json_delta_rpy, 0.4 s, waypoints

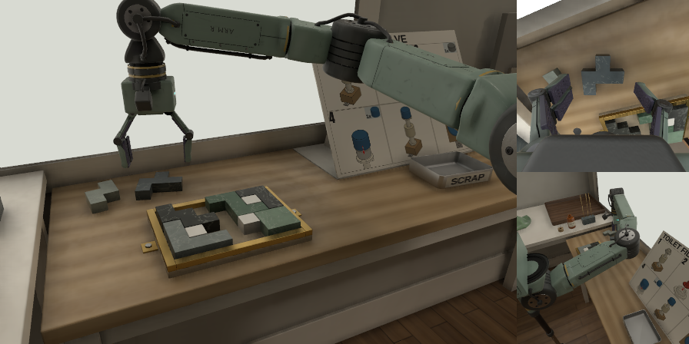R 689 375 67, 0 0 -100, -25 -97 0, 99. Base. Camera -21 444 344, 85 -33 -41, -36 -93 0

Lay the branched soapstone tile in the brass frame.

{"arm": {"position": {"x": -0.1, "y": 0.1, "z": -41.1}}, "base": {"forward": -0.2, "left": -0.1, "turn_left": 0.0}}
